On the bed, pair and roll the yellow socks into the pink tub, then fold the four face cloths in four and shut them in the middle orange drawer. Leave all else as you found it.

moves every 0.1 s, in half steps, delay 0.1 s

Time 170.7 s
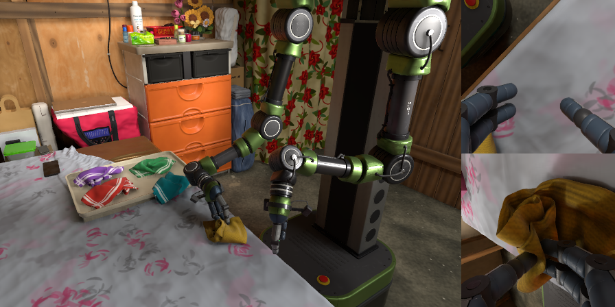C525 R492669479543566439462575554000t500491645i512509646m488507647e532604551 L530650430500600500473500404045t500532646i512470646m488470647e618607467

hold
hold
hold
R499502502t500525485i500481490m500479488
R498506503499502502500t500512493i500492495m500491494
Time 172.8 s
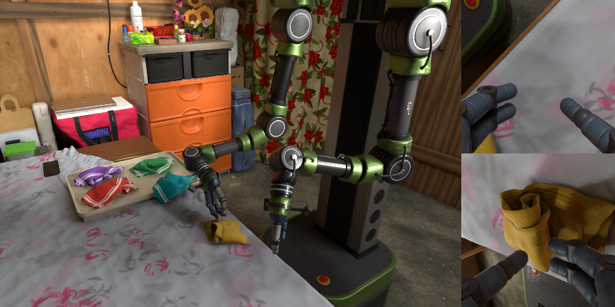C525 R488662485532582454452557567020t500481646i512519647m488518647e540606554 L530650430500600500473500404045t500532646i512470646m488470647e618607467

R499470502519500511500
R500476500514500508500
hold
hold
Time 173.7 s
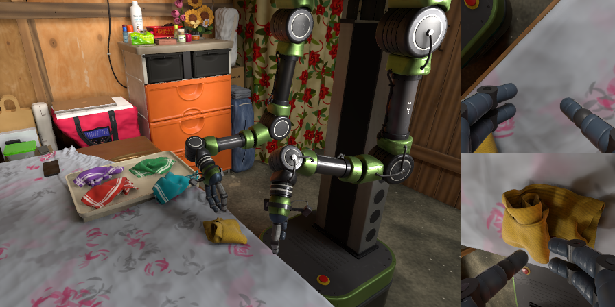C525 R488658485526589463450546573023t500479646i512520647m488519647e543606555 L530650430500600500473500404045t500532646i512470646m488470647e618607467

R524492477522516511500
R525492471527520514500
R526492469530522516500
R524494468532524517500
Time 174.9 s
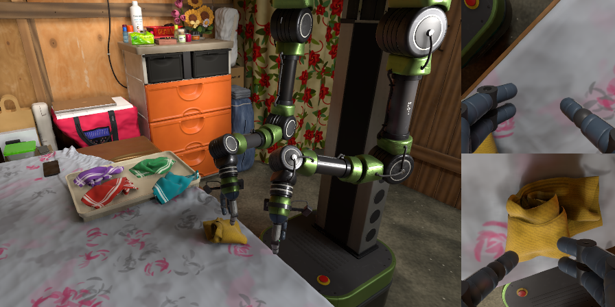C525 R496658471499600508475492597040t500471646i512528647m488528647e545606550 L530650430500600500473500404045t500532646i512470646m488470647e618607467

R505524465534512509500
R505528473528508508500
R504528482520504505500
R503518488512502503500
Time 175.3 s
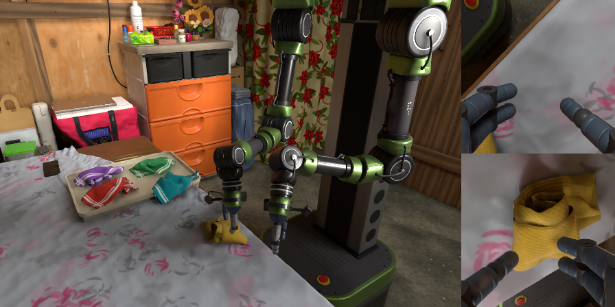C525 R497662466495596527483473595040t500471646i512528647m488528647e541604541 L530650430500600500473500404045t500532646i512470646m488470647e618607467

hold
R501502498
hold
hold
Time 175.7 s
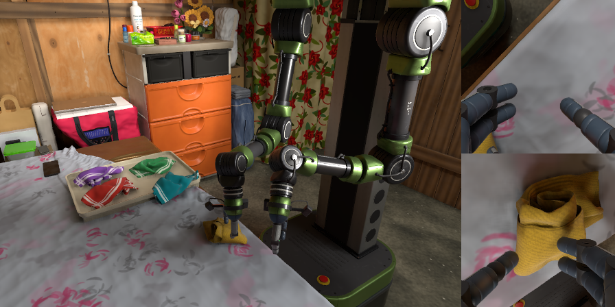C525 R497664465494595531483469594040t500471646i512528647m488528647e541604539 L530650430500600500473500404045t500532646i512470646m488470647e618607467

R501502503
R499506502
R500512500502500501500
R500518500
R500520500
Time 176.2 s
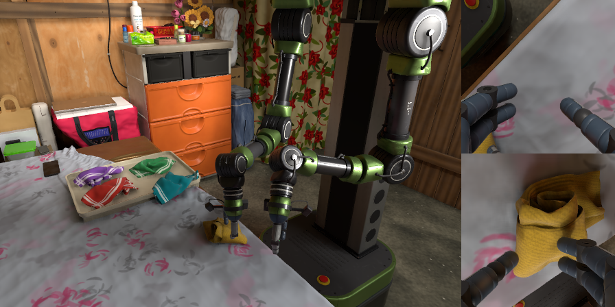C525 R497666465494595531483469593040t500471646i512528647m488528647e541604539 L530650430500600500473500404045t500532646i512470646m488470647e618607467

R501524503502498501500
R501524503
R502524501503500499500
R500524500503500499500
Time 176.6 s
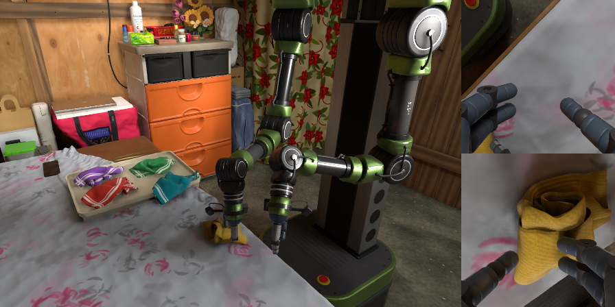C525 R497669465494595532483468593040t500471646i512528647m488528647e540604538 L530650430500600500473500404045t500532646i512470646m488470647e618607467

R500522500
R499518502502500501500
R500514500
hold
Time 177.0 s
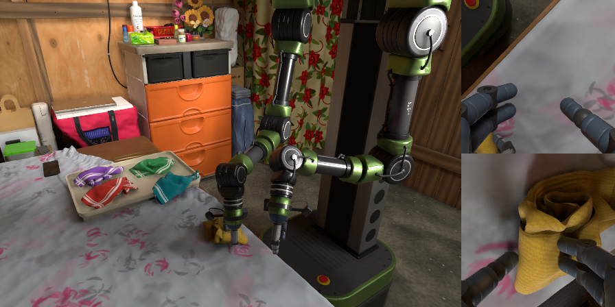C525 R497673465494594533483466593040t500471646i512528647m488528647e540603537 L530650430500600500473500404045t500532646i512470646m488470647e618607467

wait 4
R501500503
hold
hold
R502502501
Rt500500499
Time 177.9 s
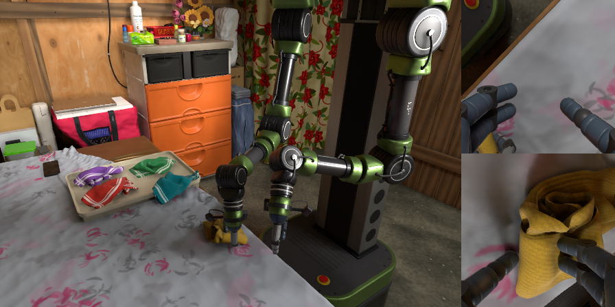C525 R497674465494594533483466593039t500471646i512528647m488528647e540603537 L530650430500600500473500404045t500532646i512470646m488470647e618607467

R501504503
hold
R501502503t500499500
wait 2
R501502503t500503501i500495500m500495500
R501502505503500499500
R500504507504500500500t500504501i500495500m500495500
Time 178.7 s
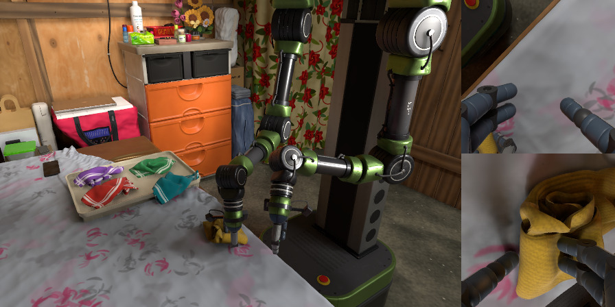C525 R497674465494594533483466593037t500472645i512526647m488526647e540603537 L530650430500600500473500404045t500532646i512470646m488470647e618607467

R499504509t500504500i500495500m500495500
R500502507504500500500t500505500i500495500m500495500
R500502507504500500500t500505500i500495500m500495500
R500502507504500500500t500505500i500495500m500495500
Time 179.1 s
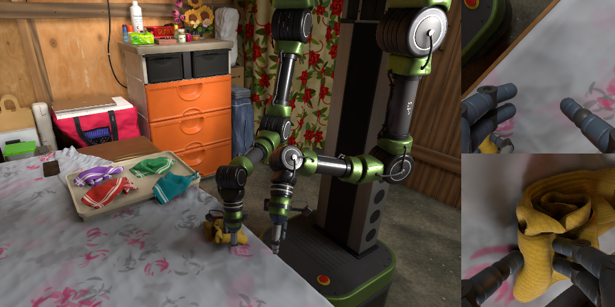C525 R497674466493593535483464592026t500478645i512522647m488520647e540603537 L530650430500600500473500404045t500532646i512470646m488470647e618607467

R500502507504500500500t500505500i500495500m500495500
R500502507504500500500t500505500i500495500m500495500
R500502507504500500500t500505500i500494500m500495500
R499502509503500502500t500505500i500494500m500495500
